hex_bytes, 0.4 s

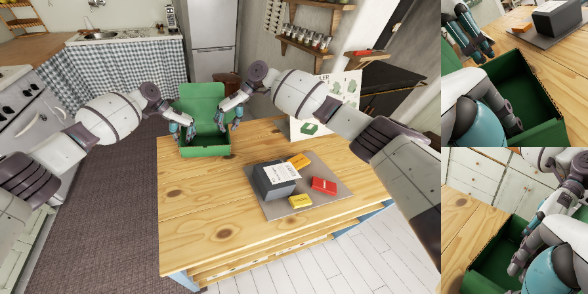R 35 464 583, -5 99 -13, -98 -7 -17, 23, tips 22 36 153, 29 79 154, 6 78 154. L -159 526 565, 7 99 -12, -99 6 -10, 15, tips 22 -22 153, 30 -57 153, 8 -58 153. Base. Head -13 45. Camera 572, 0 71 70, 100 0 0

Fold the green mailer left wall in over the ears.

9F087C60A61F5C87E1D7880180F8078008008008008008007FA802804800800800FF6800800800800800800800800800800800800800800
